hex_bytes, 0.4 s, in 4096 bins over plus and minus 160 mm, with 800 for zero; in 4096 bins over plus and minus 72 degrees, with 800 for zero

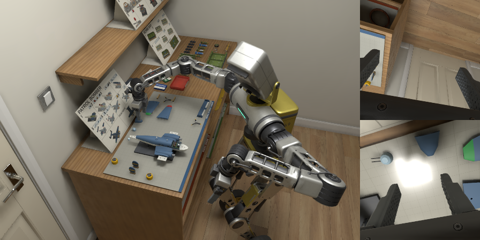R -257 1136 1306, 1 100 0, 34 0 94, 58. L 96 956 671, -33 94 8, -22 0 -97, 110. Base. Camera 1228, -2 67 74, 100 3 0

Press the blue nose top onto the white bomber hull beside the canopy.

9ED9278B680780080C784800800800800800800000800800800
